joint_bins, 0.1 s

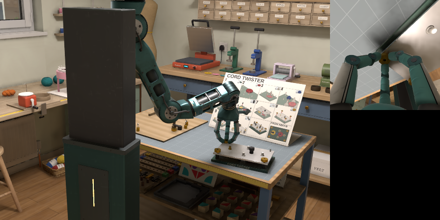R joints 49 19 91 34 -88 125, 411 -291 57, -1 0 -100, -98 -19 1, 18, tips 0 -18 152, 15 8 152, -15 9 152. Torso joints 767. Base. Camera -1104 -644 651, 88 37 -29, 40 -92 2

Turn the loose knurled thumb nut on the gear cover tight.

125 124 134 113 140 154 53 128 128 128 128 128 128 128 128 128 128 128 128 128
